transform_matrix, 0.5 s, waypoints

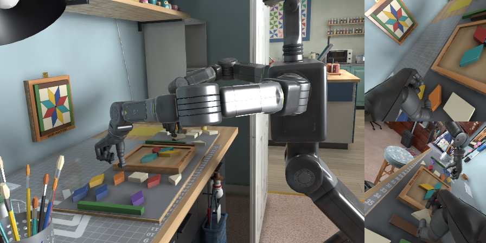R 461 -72 941, -3 -1 -100, 5 100 -1, 17, tips 18 24 107, 17 67 109, 6 45 63, -10 42 57, -22 42 51. L 569 270 928, 0 0 -100, -88 48 0, 25, tips 16 -19 107, 17 -74 108, 6 -44 74, -10 -41 66, -21 -39 59. Base. Camera 55 1191 1302, 28 -93 -22, -96 -28 -4
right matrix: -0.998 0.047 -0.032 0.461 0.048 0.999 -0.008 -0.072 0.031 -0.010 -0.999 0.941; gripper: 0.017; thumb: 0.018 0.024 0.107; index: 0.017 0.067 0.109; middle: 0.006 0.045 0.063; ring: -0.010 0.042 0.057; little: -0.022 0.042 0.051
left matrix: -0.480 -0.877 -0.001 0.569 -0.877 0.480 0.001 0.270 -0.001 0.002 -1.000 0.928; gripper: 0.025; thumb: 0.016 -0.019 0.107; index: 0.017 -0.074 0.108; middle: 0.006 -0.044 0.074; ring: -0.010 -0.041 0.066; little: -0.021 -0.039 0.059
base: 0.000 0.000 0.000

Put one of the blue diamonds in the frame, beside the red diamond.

right matrix: -0.999 0.008 -0.039 0.493 0.008 1.000 0.001 0.008 0.039 0.001 -0.999 0.934; gripper: 0.002; thumb: 0.017 0.033 0.103; index: 0.019 0.056 0.104; middle: 0.006 0.045 0.064; ring: -0.010 0.043 0.056
left matrix: -0.347 -0.938 0.001 0.617 -0.938 0.347 -0.002 0.390 0.002 -0.001 -1.000 0.923; thumb: 0.016 -0.020 0.107; index: 0.017 -0.073 0.108; ring: -0.010 -0.040 0.065
